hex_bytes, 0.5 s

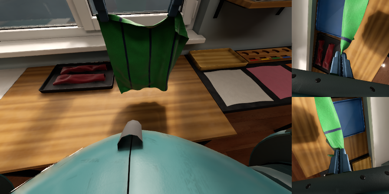R 72 80 360, -12 94 31, -13 -32 94, 2. L -106 83 331, -5 95 32, 14 32 -94, 2. Base. Head -6 52. Camera 433, 0 78 62, 100 0 0

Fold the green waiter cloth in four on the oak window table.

84F82B75D7CF7D186CFFF79277D75C83C822872FDB800800800800800
